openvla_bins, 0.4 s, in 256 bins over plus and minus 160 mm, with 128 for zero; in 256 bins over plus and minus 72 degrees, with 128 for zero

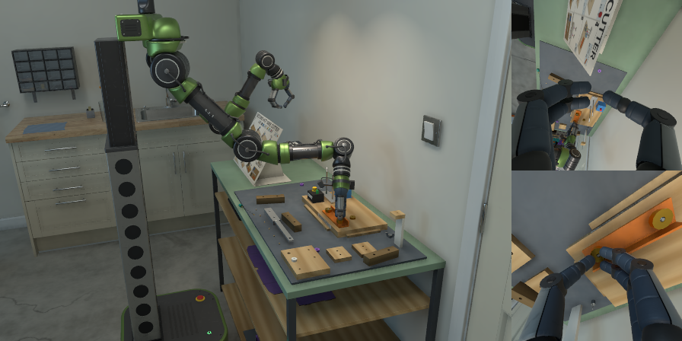R 308 160 1608, 3 94 33, 20 -33 92, 6, tips 0 -11 146, 12 13 148, -12 11 148. L 123 -288 2039, 9 97 24, 86 -20 47, 15, tips 0 16 130, 12 -15 131, -12 -16 130. Base. Camera 778, -3 -94 -34

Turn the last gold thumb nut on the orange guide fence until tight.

129 128 129 125 55 102 8 128 128 128 128 128 128 128 128 128 128 128 128 128 128 128 31 128 128 128 128 128 128 128 128 128 128 128 128
